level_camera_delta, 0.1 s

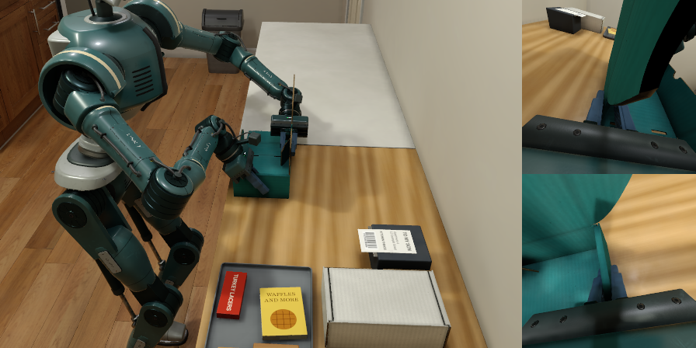R 10 780 1150, 63 77 -5, -8 0 -100, 9. L 81 777 1332, -7 35 -93, -100 -1 7, 19. Base. Camera 1673, 0 54 84, 100 0 0

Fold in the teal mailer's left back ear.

R501500501500501499492 L502500495500500500490 B500500500
